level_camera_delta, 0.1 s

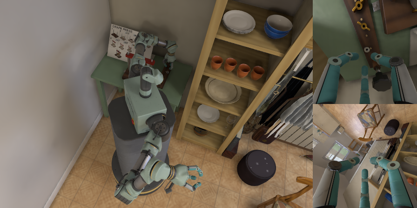R 251 1091 314, 83 56 1, -9 11 99, 30, tips 0 -23 147, 20 11 147, -20 11 147. L 207 1596 1446, -1 100 0, -99 -1 17, 34, tips 0 25 147, 22 -13 146, -22 -13 146. Base. Camera 1713, 5 84 55, 100 -6 0

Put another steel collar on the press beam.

R499500500500500500501t500500500i500501500m500501500 L502538501500500499500t500500500i500499500m500500500 B500500500
